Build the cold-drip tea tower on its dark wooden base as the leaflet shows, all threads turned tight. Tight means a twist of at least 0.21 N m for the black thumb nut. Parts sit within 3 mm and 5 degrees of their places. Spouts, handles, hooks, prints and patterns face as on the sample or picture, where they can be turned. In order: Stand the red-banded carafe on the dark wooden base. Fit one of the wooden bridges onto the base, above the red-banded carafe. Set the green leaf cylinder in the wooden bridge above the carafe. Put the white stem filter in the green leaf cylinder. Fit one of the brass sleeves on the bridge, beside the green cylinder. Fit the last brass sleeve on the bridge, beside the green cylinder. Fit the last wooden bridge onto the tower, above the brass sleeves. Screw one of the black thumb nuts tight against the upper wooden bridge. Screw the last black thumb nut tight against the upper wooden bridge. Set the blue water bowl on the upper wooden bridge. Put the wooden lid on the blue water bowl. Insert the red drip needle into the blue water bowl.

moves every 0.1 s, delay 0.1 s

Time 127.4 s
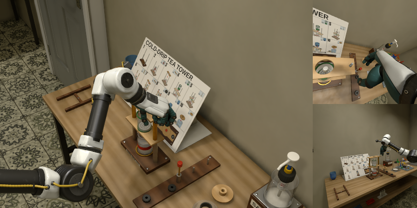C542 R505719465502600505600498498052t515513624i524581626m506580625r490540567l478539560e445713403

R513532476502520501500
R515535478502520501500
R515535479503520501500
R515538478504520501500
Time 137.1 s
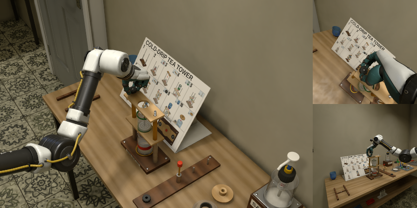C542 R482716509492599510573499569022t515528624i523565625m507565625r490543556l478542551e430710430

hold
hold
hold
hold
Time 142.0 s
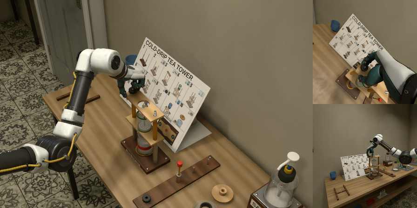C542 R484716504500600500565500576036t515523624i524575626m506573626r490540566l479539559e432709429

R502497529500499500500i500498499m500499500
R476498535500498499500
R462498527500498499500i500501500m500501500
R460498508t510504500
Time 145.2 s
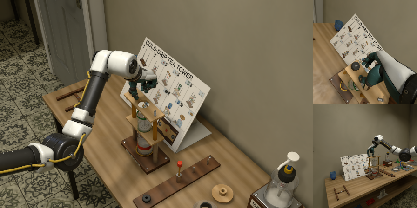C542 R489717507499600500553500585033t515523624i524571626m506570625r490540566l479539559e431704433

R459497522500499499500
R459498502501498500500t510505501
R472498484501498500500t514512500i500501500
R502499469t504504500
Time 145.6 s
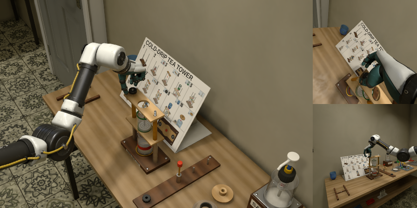C542 R476716513500600500552500586035t514521625i524571626m506571625r490540566l479539559e426710434

R526498466500499500500t500501500
R538498479t498499500
R540499491499500500500m498490498
R525499498i498493499
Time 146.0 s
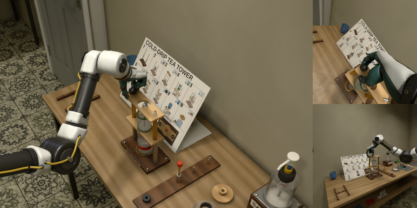C542 R485717505500600500550500587036t515523624i525575626m507573626r490540566l479539559e435708427

R508497500500500500500m500499500
Ri500499500
Rm500501500
hold
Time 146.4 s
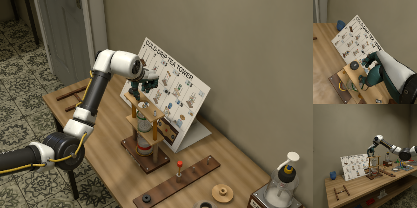C542 R490717505500600500550500587034t515522624i524571625m506571625r490540566l479539559e435706428

hold
R495499514500499500500
R487498528
R470498530500498500500
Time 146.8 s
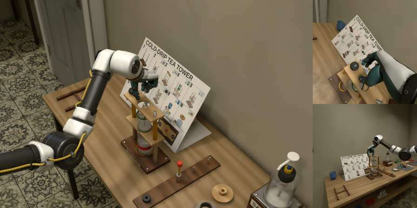C542 R489717508500600500549500587034t515522624i524571626m506572625r490540566l479539559e432703433

R459498518
R459498500501498500500t511505501
R473497484t514512500
R502499469500499500500t504504500
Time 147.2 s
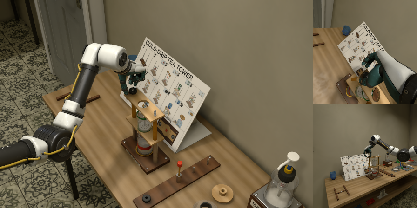C542 R476717513500600500547500588036t514521625i524571626m506572625r490540566l479539559e427710433

R526499467t500501500
R540498480500499500500t498499500
R540500496499499500500m498489498
R521499515
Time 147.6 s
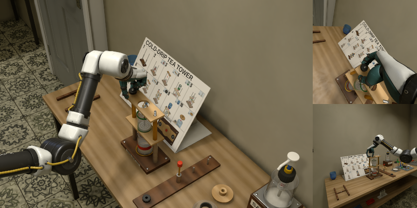C542 R488717505500600500545500589035t516522624i524573626m506572625r490540566l479539559e435707427

R494497529500499500500m500499500
R469497529
R458497517500499499500
R460498498501498500500t511505501
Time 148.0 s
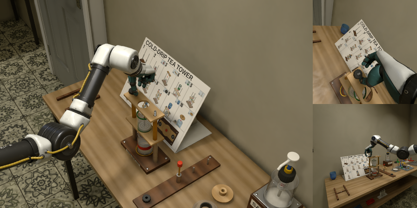C542 R484717513500600499545501589042t502515624i524571626m506571625r490540566l479539559e428705435

R474498482t515512501
R504499469500499500500t504505500
R525498470t500501500
R524498489
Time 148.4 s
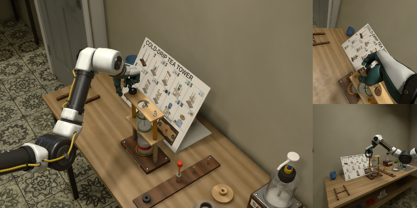C542 R476717508500600501542499591035t517523625i524571626m508575626r490540566l479539559e432711427

R515499506499501500500m498492498
R505499511m498490498
Ri499499500m499497500
Rm499500500
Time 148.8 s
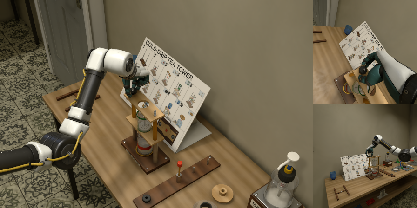C542 R482717509499600500542500591033t516523625i524571626m506570625r490540566l479539559e432707430

hold
hold
hold
Rt499512500i500488500m500489501
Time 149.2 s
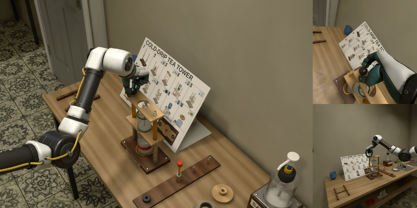C542 R482717509500600500542500591033t516523625i524571626m506571625r490540566l479539559e432707430

Rt500508498i500496499m500497499
R499497499500501500500t500501500i500495500m500497500
Rt500506498i500496499m500497499
Rt501517496i499490498m500491498r500500498l500500499
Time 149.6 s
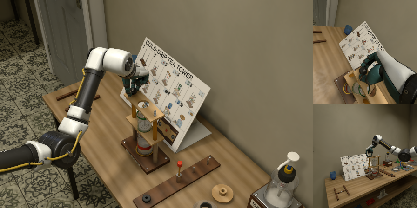C542 R482717509500600500543500590026t515525625i524566626m506566625r490540566l479539559e432707431

Rt502528491i498486495m500487495r500500497l501500497
R498498499500501499500t503533488i498485495m500487494
R499498499500502499500r500500497
R499497499500508500500r500500497l501500498
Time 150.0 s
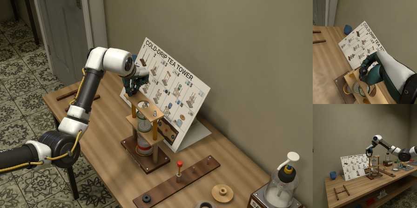C542 R482717509500600500544500590021t515527625i525562625m506563625r490540563l479539557e431707431

R499497499500515500500t503531489m499487495l500500498
R499497499500519500500r500500497l500500498
R499497499500520500500t506531488r500500497l500500498
R500498499500520500500
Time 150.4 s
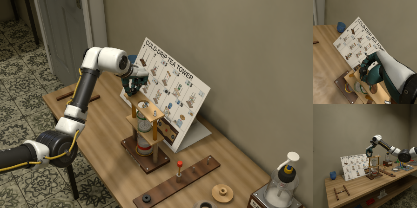C542 R482717509500600500561500579021t511527624i525561625m506564625r491540560l479539554e428709433

R500498498500520499500t510531489i496488496m499485494r500501498l500501498
R500497498500520499500
R500497498500520500500t511531489m499485493
R500498498500520500500t512530489r499501499l500501499
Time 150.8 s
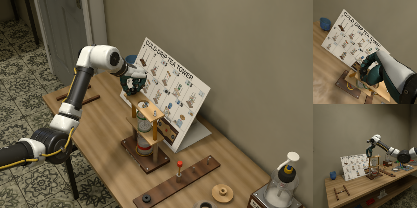C542 R482717509500600501580500560021t510527624i524562625m506564626r491541558l479540552e423708437

R500498498499519500500
R500497498499516500500
R499498498500511500500t512530489m499486494r500501499l500501499
R499498498500508499500
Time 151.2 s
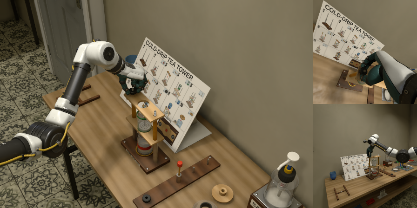C542 R482717509500600500592500540021t512527624i524562625m506564625r490541557l478541552e420707440

R500498497500507500500
R500498497499507500500
R500497496499508500500
R500497496500513500500t506530488i498488495m500484493r500501499
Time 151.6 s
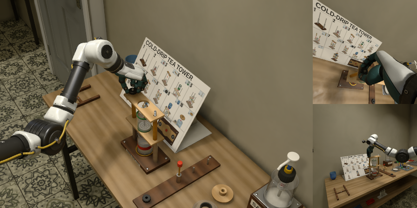C542 R482717510500600500595500530020t517528625i524561625m506565625r490542556l478542551e419705442

R500498496500517500500
R500498496499515499500
R498498498500499500500
hold
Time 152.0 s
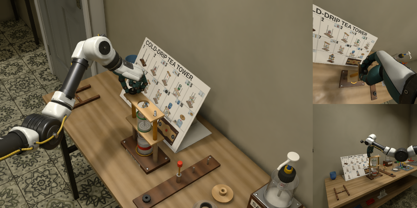C542 R482717510500600500599500515020t514528624i524560625m507566626r490543555l478542551e417703444

hold
R500497497500500500500
hold
Rt508526491i498490497m498484494
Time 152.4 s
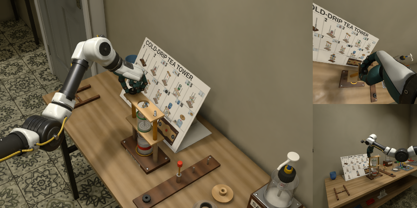C542 R482717510500600501598500522020t515528624i524560625m507566626r490543555l478542551e418704443

Rt503511498i499496499m499493498
Rt500499500i500501500m500501500
R499496498t500497500i500503500m501503500
R499496498t500496500i500505500m501505500
R498495498t501488499i500515500m500513499r500499504l500499503
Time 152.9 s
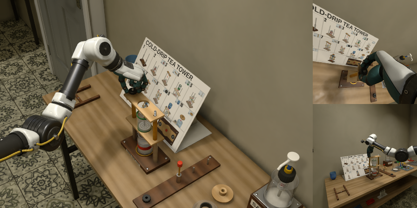C542 R482716509500600501598500521027t515524625i525564625m507569626r490543555l478542551e418704443

R498494499t501485499i499517500
R498486500t500490500i499513500r500498507l501498506
R499477499t500497500r500499504l500499504
R502470493500501500500l500500503
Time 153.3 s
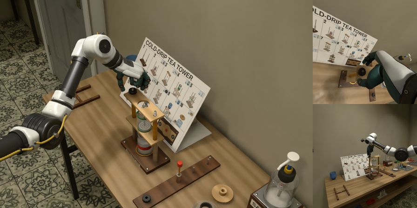C542 R482711509500600501598500521053t515512624i524580625m507580625r490541562l478540556e418701445

R508470484500502500500r500500502l500500502
R516479471501504499500
R523490459501505499500r500500502
R527500450501507499500r500500502l501500501
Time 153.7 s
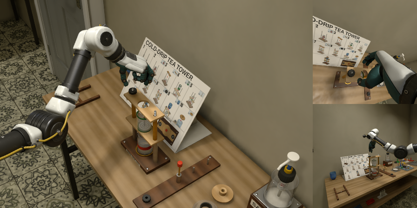C542 R488704499501600502599499516052t515513624i524580625m507580625r490541564l478540558e425701440

R527503449501507500500
R524510448501507500500r500500502
R520516449500507499500l500499501
R513524452499507499500
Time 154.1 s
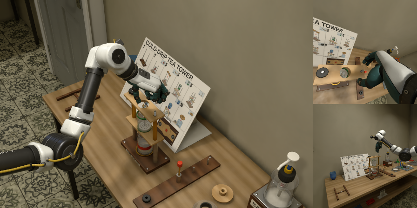C542 R499708478502600503600498506052t515513624i524580625m507580625r490541566l479540559e437709423

R506529457499507500500
R500535461499507500500
R497538466499506500500
R494541469499506501500
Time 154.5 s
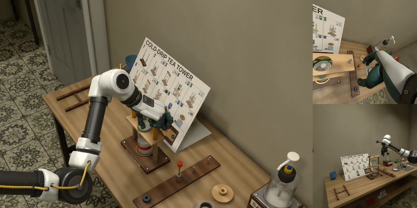C542 R501723462503600502600497497052t515513624i524580625m507580625r490541566l479539560e445716399

R493542471499506501500
R493544470499506501500
R493545471499505501500
R492547471500505501500
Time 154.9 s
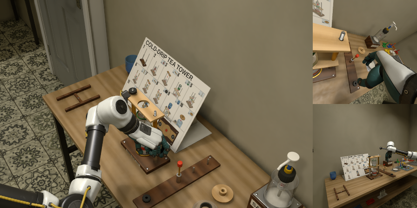C542 R498741450502600500599498489052t515513624i524580625m507580625r490541566l479539560e448715378

R491548471500505501500
R491549474500504501500
R492550479500503501500
R494543487
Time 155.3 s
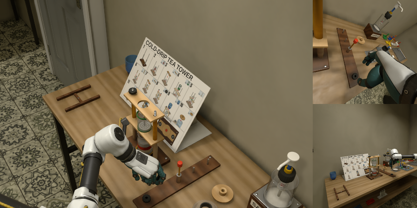C542 R495762439500600500599500483052t515513624i524580625m507580625r490541566l479539560e446715365

R497532495
R498518500
hold
hold
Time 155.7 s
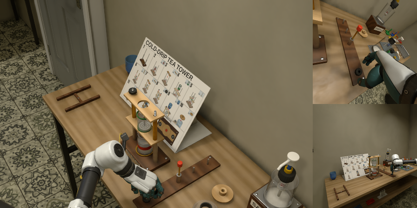C542 R495771438500600500599500483052t515513624i524580625m507580625r490541566l479539560e441722365

hold
hold
hold
R500498501
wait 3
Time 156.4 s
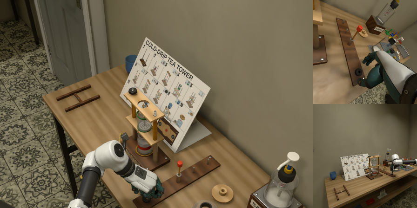C542 R495771438500600500599500483052t515513624i524580625m507580625r490541566l479539560e441722366

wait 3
R499507501t500503500i500499500m499499500
R499515502499500501500t501512499i499494500m499495499r500500498l500501498
R499519502t500504500i500498500m500498500r500499500l501500500
R499515501500500500500t501514498i499493499m500493499r500500498l500500498
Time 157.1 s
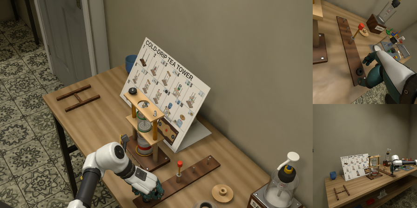C542 R495776439499600499598501483043t516519624i523577625m506578625r490541565l479539559e438726368

R498509500t499496501i501500500m500500501r500500501l500500501
Rl500500501
hold
Rt500497500
